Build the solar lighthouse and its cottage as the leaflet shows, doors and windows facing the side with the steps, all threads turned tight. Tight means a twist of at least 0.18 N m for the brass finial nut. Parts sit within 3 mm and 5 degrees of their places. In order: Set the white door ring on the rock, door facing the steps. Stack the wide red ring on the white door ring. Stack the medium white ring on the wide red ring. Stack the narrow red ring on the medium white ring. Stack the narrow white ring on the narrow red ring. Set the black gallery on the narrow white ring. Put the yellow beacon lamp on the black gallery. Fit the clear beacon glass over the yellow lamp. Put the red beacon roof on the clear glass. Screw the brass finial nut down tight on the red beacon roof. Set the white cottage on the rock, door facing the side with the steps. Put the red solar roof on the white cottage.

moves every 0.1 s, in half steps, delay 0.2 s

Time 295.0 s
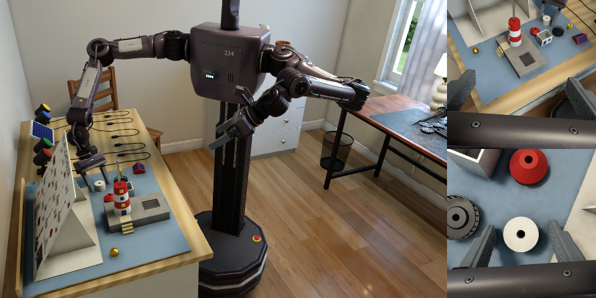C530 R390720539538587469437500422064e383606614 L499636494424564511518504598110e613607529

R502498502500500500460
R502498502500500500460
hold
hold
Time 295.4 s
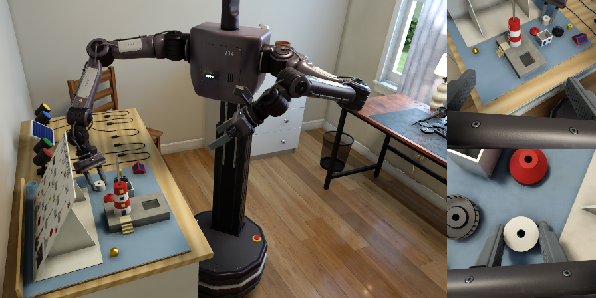C530 R390720540538587470437500422039e383606614 L499635494424564511518504598110e613607529

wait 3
R502474502
R502448500
R505426495500508500500
R510416490500518500500
R519412477500528500500
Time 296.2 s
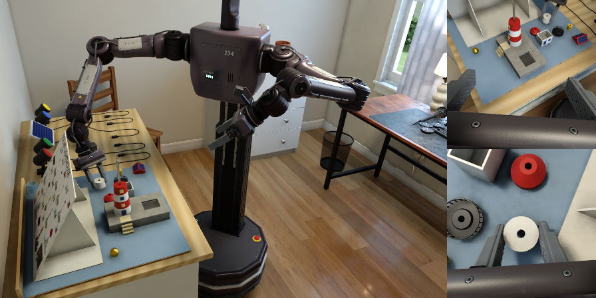C530 R390713539538587469436500423039e382602619 L499636494424564511518504598110e613607529

R527414467500534500500
R532414460500536500500
R535416457500536500500
R535420457500534500500
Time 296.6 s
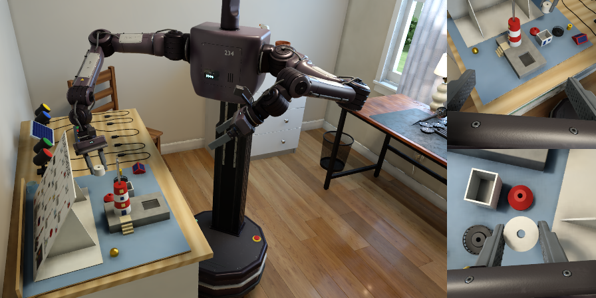C530 R394694533529587462421500439039e382598628 L499635494424564511518504598110e613607529

R531424458500534500500
R532426460500536498500e501480477
R530428462500536500500
R530428460500536500500
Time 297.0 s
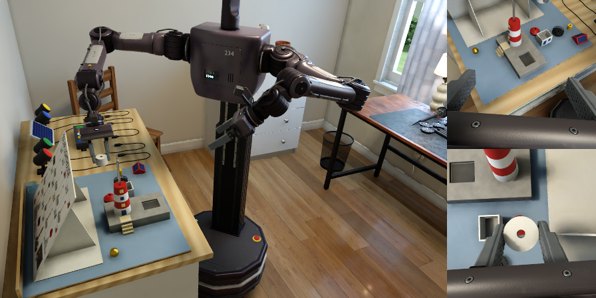C530 R401677523518587455407500462039e382595626 L499636494424564511518504598110e613607529

R533428458500536500500
R538428452500534500500
R540430450500534500500
R538446452500536500500
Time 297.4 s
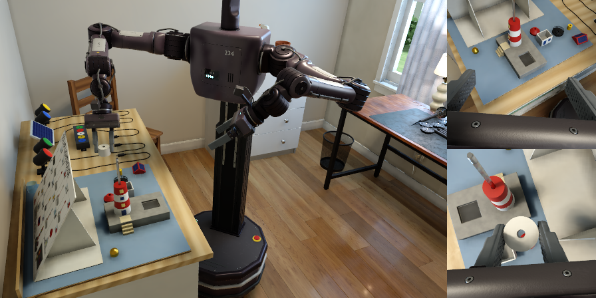C530 R407662514506587452401500488039e382590616 L499635494424564511518504598110e613607529

R534464459500536500500e522466425
R526480470500536500500
R519490477498536500500
R516500482498536500500
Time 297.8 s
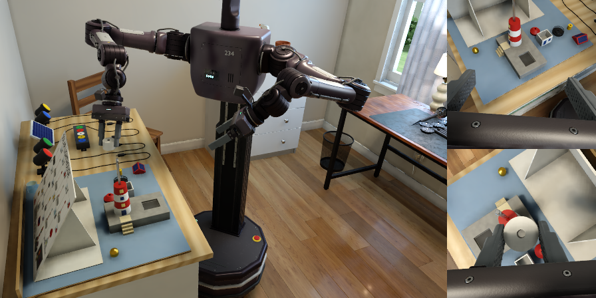C530 R415651504493588452401500515039e387583601 L499636493424563511518504598110e613607529

R515504484500536500500
R513508487500536500500
R514510489500534500500e535484445
R510516491500534500500e538478448
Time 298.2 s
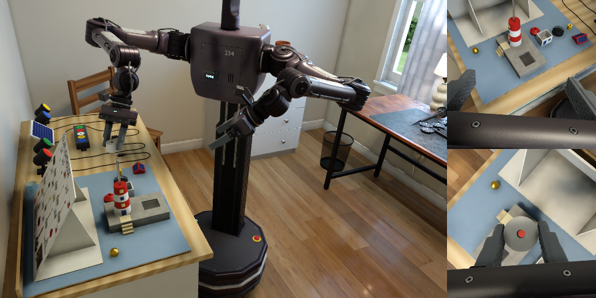C530 R419652499480587456409500541039e392581589 L499635494424563511518504598110e613607529

R507520494500530500500e537480455
R504514499500518500500e523488474
hold
hold
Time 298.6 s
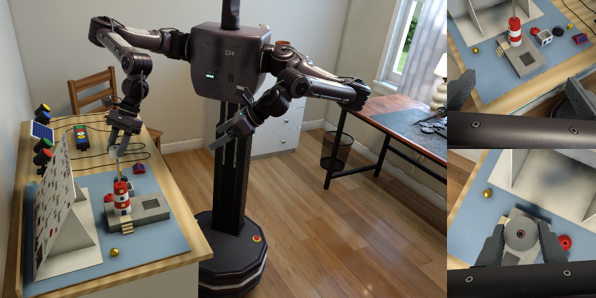C530 R421656497470587462421500561039e399577580 L500636493423563511518504598110e613607529

hold
hold
R498500502
hold
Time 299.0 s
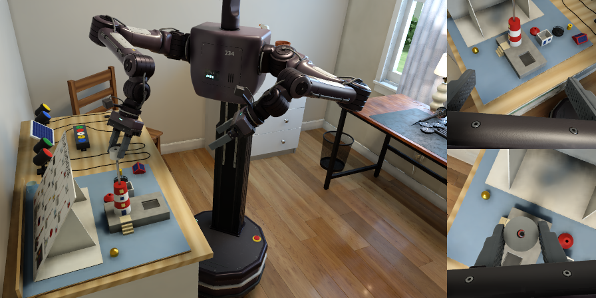C530 R421656497470587462422500562039e399577580 L499635494424563511518504598110e613607529

hold
R499498504
hold
hold
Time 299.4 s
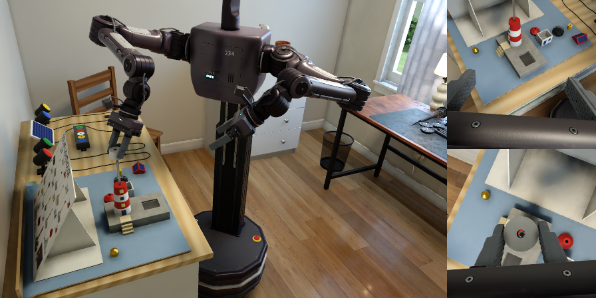C530 R420656497470587462422500562039e399577580 L500636493423563511518504598110e613607529

R501502504
R501506504
R501510504
R501512504
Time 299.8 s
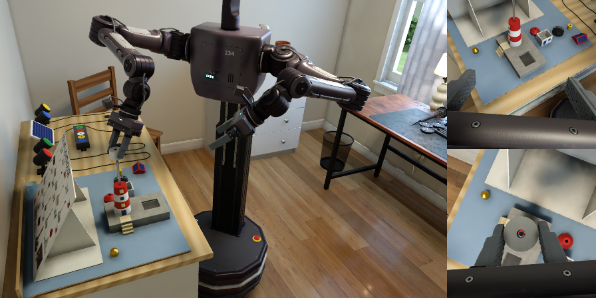C530 R420657497470587462422500562039e399577580 L499636494423563511518504598110e613607529

R501516504
R498520502
R498528502
R498532502500502500500
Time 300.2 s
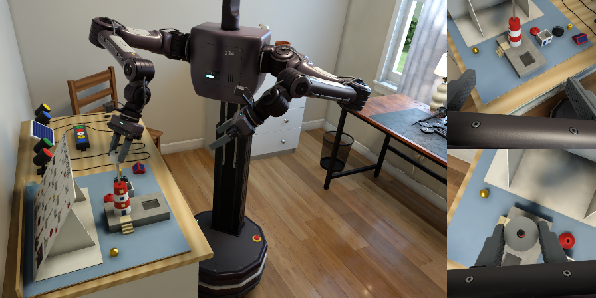C530 R421660497470587462421500562039e398579580 L500636494423563511518504598110e613607529

R499530504500514500500
R499524504500528500500
R499522504500534500500e534500461
R499522504500534500500e540492460
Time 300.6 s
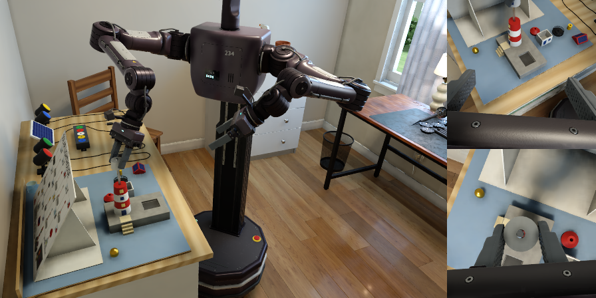C530 R420667497466588466429500570039e401582576 L499636494424563511518504598110e613607529

R499520504498534500500e541494462
R499520504498534500500e541498464
R499520504500534500500e541506464
R499522504500534500500e541508466
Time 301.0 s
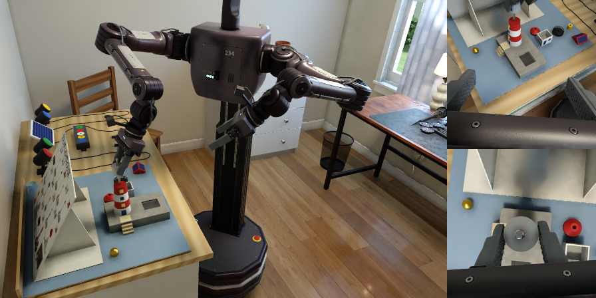C530 R420672497458587475449500586039e409581568 L500636494423563511518504598110e613607529

R499522504500534500500e542510468
R499522504500534500500e540514470
R499522504500534500500e541514472
R499522504500532500500e541514474
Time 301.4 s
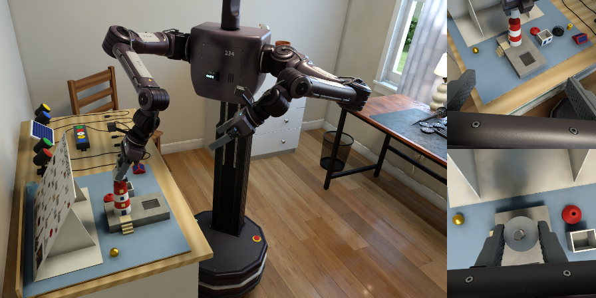C530 R420677498453587487474500596039e417582561 L500636493424563511518504598110e613607529

R499522504500520500500e530516481
R499522504
R497514505
hold
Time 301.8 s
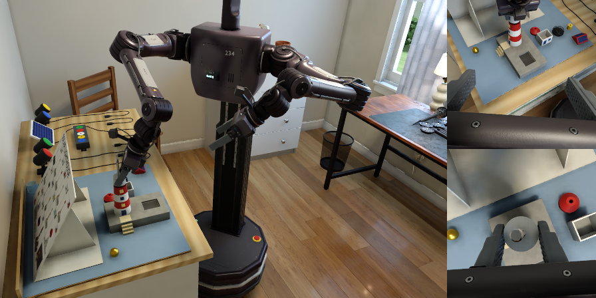C530 R420683498452587495489500599039e423585557 L500636493423563511518504598110e613607529

hold
hold
R500498502500500500537
hold
hold
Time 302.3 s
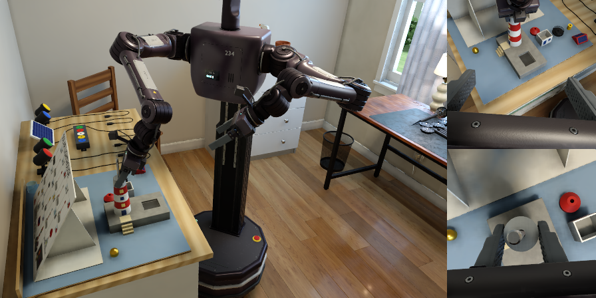C530 R420683498452587495489500599039e423585557 L500636494423563511518504598110e613607529

R499500504
hold
hold
hold
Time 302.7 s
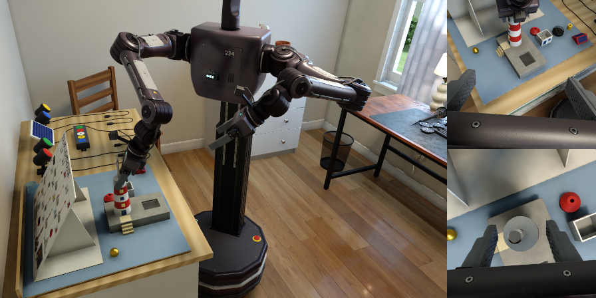C530 R420683498452587495489500599073e423586557 L500636494423563511518504598110e613607529

hold
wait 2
R522488505
R543478509500498498500e521484493
R552484511500488498500e520478496
